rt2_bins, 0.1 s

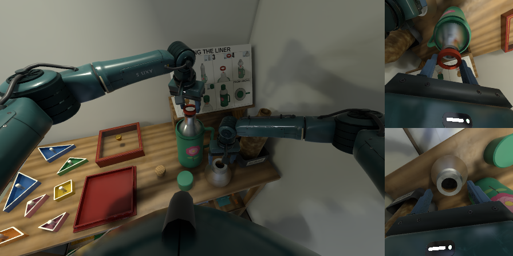R 455 -153 122, 0 -1 -100, 0 100 -1, 84. L 565 -25 338, 22 -12 -97, 45 89 -1, 54. Base. Camera 111 -5 679, 71 -4 -71, -6 -100 0

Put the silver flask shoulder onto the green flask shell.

0 128 128 128 128 128 128 61 128 128 126 128 128 128 162 128 128 128
